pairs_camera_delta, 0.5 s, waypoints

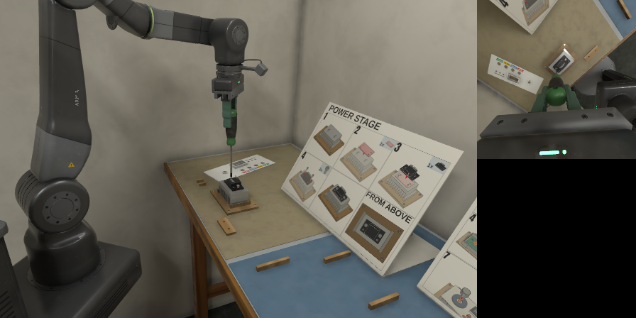R -24 -104 947, -1 92 40, -30 38 -87, 31. Camera 518, 1 -92 -40

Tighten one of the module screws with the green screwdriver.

position x=+1 y=+2 z=-3 rotation rx=+0.5 ry=-59.6 rz=-25.9 grip=-9
